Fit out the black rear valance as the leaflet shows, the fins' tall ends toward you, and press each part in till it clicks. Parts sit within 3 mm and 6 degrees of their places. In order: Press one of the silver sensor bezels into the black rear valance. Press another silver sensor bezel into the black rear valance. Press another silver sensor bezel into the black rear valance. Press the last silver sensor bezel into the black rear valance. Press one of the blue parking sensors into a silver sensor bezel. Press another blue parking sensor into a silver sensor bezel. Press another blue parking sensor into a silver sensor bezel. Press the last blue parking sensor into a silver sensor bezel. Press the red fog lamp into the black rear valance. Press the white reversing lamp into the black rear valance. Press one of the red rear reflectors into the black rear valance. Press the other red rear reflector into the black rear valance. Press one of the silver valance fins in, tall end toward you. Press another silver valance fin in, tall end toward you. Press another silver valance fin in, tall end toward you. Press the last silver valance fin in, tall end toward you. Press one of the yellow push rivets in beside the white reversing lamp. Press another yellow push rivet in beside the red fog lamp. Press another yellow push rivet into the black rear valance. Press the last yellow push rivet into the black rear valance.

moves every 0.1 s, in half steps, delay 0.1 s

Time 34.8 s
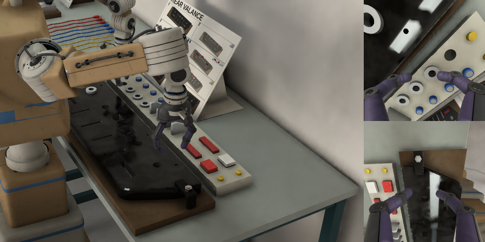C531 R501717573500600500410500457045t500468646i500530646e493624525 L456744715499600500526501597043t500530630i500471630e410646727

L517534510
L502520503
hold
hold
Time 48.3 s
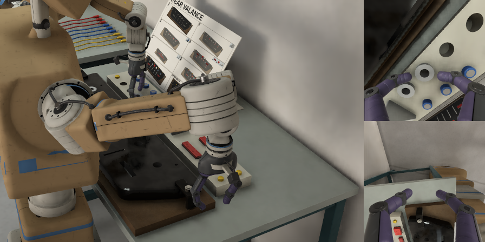C531 R526717516500600500407500463045t500468646i500530646e514624469 L468750704500600500526500597044t500531630i500470631e423651691

L500516497
L499510498500498500500
hold
L498498497500500500500
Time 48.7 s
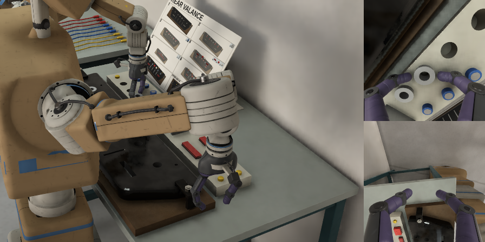C531 R526717516500600500407500463045t500468646i500530646e514624469 L468754704500600500526500597044t500531630i500470631e424653691

Lt500493500i500505500
hold
L499498498i500505500
Lt500502500i500501500
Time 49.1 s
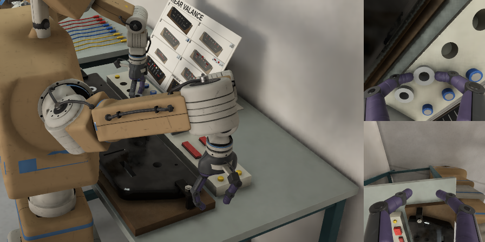C531 R526717516500600500407500463045t500468646i500530646e514624469 L468754704500600500526500597035t500525630i500474631e424653691

Lt500500499i500504499
Lt500498498i500507497
Lt500496498
Lt500495499i500507498
Lt500495499
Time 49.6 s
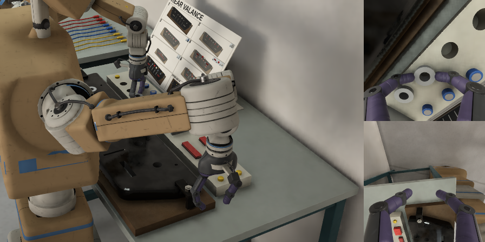C531 R526717516500600500407500463045t500468646i500530646e514624469 L468754704500600500526500597034t500526629i500476630e424653691

hold
L499494498
L499484498
L498470494
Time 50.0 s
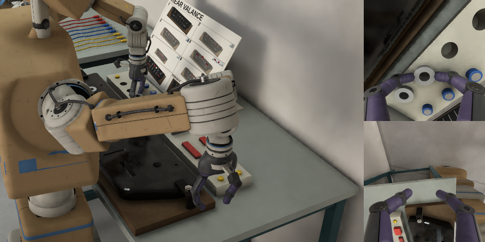C531 R526717516500600500407500463045t500468646i500530646e514624469 L468753704500600500526500597033t500525630i500476630e424653691

L499452478502500499500
L500440460504500499500
L503448430504500499500
L504468408506500501500
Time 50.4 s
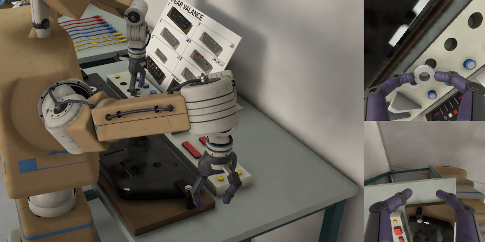C531 R526717516500600500407500463045t500468646i500530646e514624469 L468744699501600502526498597033t500525630i500476630e421648692

L505484392507500500500
L505494389506500498500
L505498389504500499500e552498479
L505498389504500499500e564494473
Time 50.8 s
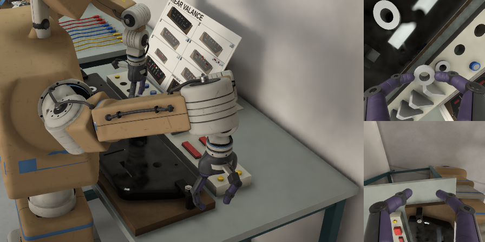C531 R526717516500600500407500463045t500468646i500530646e514624469 L470741674502600508526492596033t500525630i500476630e427646690

L506496391506500498500
L505498392504500499500
L504498390504500499500e586492439
L504498390506500498500e593482424
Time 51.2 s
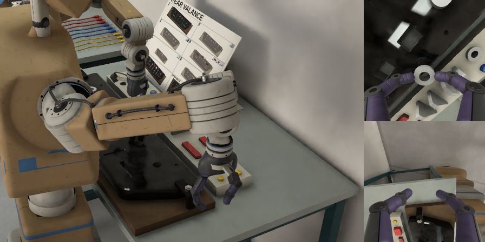C531 R526717516500600500407500463045t500468646i500530646e515623469 L471741655503599511526488596033t500525630i500476630e438646684

L505496392506500498500e591482411
L506498394504500499500e582486402
L504500398504500499500e571492401
L504500405504500499500e560486393
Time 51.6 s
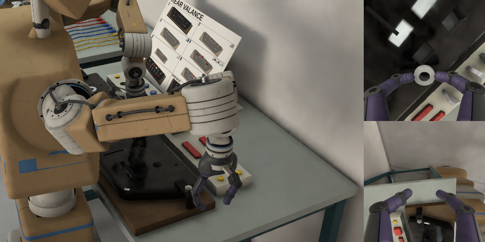C531 R526717516500600500407500463045t500468646i500530646e514624469 L473741632504599516526483595033t500525630i500476630e457643666

L501504427e540494413
L500506453502500499500
L499504478
L498500494
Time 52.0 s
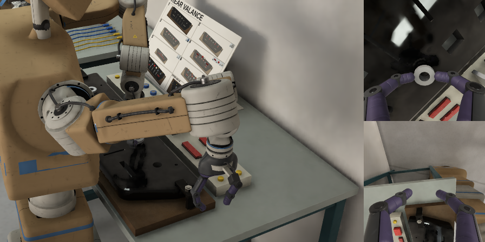C531 R526717516500600500407500463045t500468646i500530646e514624469 L474743619505598519526481595033t500525630i500476630e466642648

hold
hold
hold
hold
L498498504
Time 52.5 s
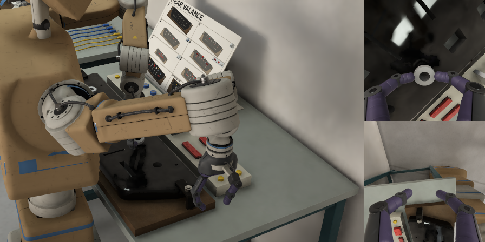C531 R526717516500600500407500463045t500468646i500530646e514624469 L474743619505598518526481595033t500525630i500476630e467642647

hold
hold
L497498502
hold
hold
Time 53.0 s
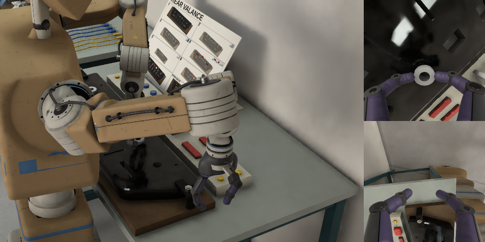C531 R526717516500600500407500463045t500468646i500530646e514624469 L474743619505598518526481595033t500525630i500476630e467642648

L497500502
L498502504
L498504504
L497504502
L496504498
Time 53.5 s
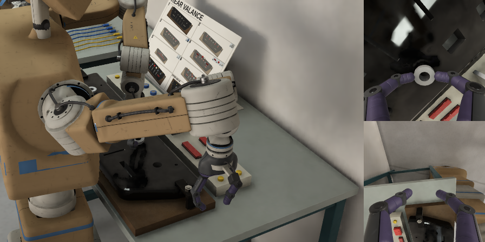C531 R526717516500600500407500463045t500468646i500530646e514624469 L474744620505598518526481595033t500525630i500476630e467643648

L496502495
L496500498496500501500
L496502501488500504500
L496502505478500507500
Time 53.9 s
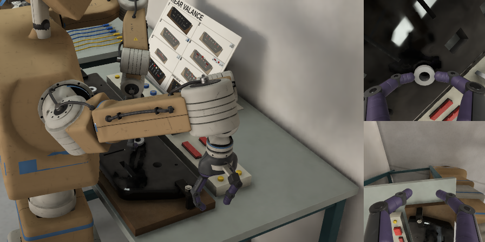C531 R526717516500600500407500463045t500468646i500530646e514624469 L474745619505598517526482595033t500525630i500476630e467643648

L499502508470498507500
L499500506478500504500
L498498501491500502500
hold
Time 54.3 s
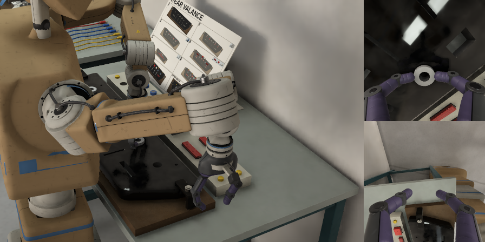C531 R526717516500600500407500463045t500468646i500530646e514624469 L474745620501600501526498597033t500525630i500476630e461645660

hold
L498500501
Lt500497499i500505499
L497502500t500499500i500502500
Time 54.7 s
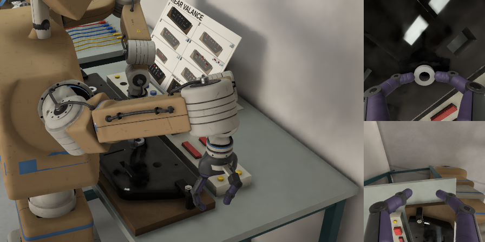C531 R526717516500600500407500463045t500468646i500530646e514624469 L474746619500600501526499597033t500525630i500476630e461645661

L497502500t500501500i500499500
Lt500503500i500497500
Lt500504500i500496499
hold
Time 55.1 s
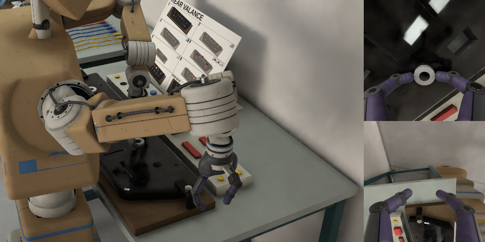C531 R526717516500600500407500463045t500468646i500530646e514624469 L474746619500600501526499597037t500527630i500474631e461646661

hold
L496486501
L496474505
L498468531i500499501
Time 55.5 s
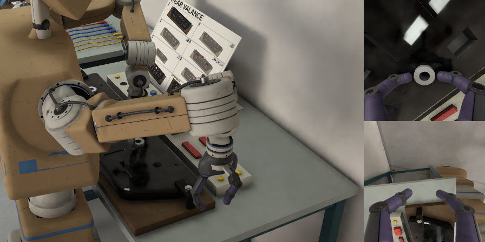C531 R526717516500600500407500463045t500468646i500530646e514624469 L474745619500600501526499597042t500530630i500471630e461645661

L500470560
L500478587e449476562
L499488600e441482566
L500494607e440490560
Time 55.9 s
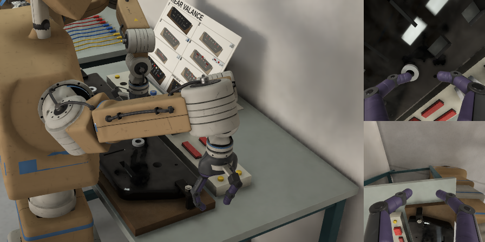C531 R526717516500600500407500463045t500468646i500530646e514624469 L474740633500600501526499597044t500530630i500470631e450639673

L500498607e439494555
L501498609500500500500
L500498607
L500498607e449516535
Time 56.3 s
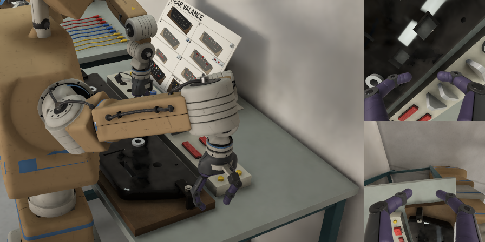C531 R526717516500600500407500463045t500468646i500530646e514624469 L475740652500600500526500597044t500530630i500470631e441639681

L500498607
L500502604
L502508603e476522515
L500524592
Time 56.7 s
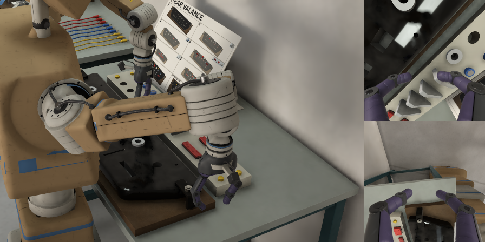C531 R526717516500600500407500463045t500468646i500530646e514624469 L475740675500600500526500597044t500530630i500470631e431641688

L500538574
L499544546
L499536518
L500520503
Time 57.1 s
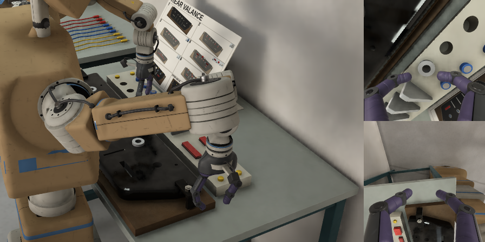C531 R526717516500600500407500463045t500468646i500530646e515624469 L475747690500600499526501597044t500530630i500470631e429647689

L499506498500500500500
hold
hold
hold
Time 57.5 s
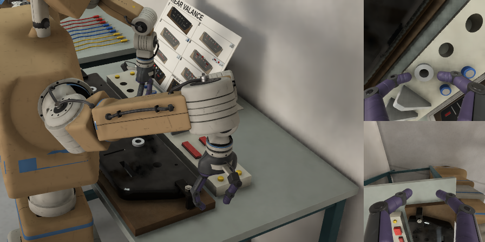C531 R526717516500600500407500463045t500468646i500530646e514624469 L475750691500600500526500597044t500530630i500470631e430649688

hold
L499496496
hold
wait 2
L499508498
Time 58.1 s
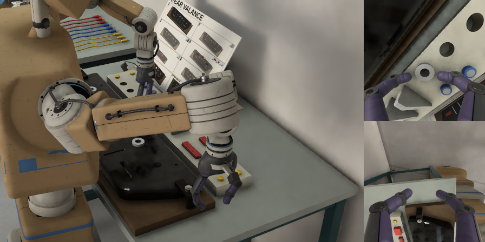C531 R526717516500600500407500463045t500468646i500530646e514624469 L475750691500600500526500597044t500530630i500470631e430649688

L500518497502500499500
L499518498
L499510498
hold
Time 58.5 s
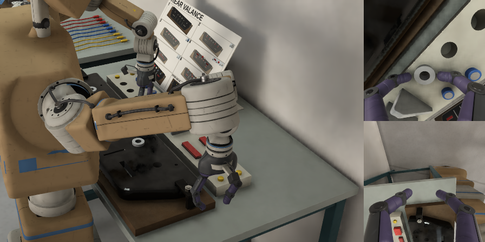C531 R526717516500600500407500463045t500468646i500530646e514624469 L476753691500600500526500597044t500530630i500470631e431651688

hold
Lt500494500i500505500
hold
Lt500495500i500505500
Lt500502500i500501500
